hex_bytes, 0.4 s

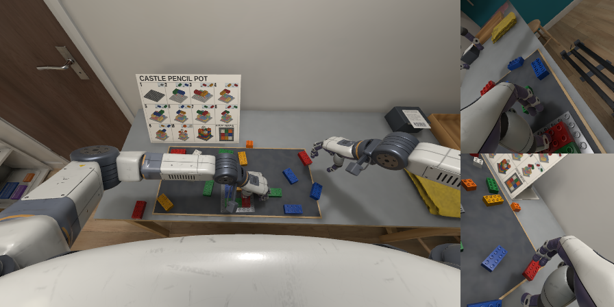R 330 554 313, 0 100 -1, -51 1 86, 54, tips 15 12 124, 23 82 125, 6 81 125, -10 40 66, -21 39 60. L 87 646 216, -2 100 0, -100 -2 0, 37, tips 15 -22 125, 24 -74 126, 7 -74 125, -10 -40 66, -21 -39 59. Base. Head -1 58. Camera 695, 0 85 53, 100 0 0

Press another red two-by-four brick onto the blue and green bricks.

8008008008008008007008008008008008008008008008008008008008008008008098047ED8008008009897F38227FD800800800800800800800800800800800800800800800800800
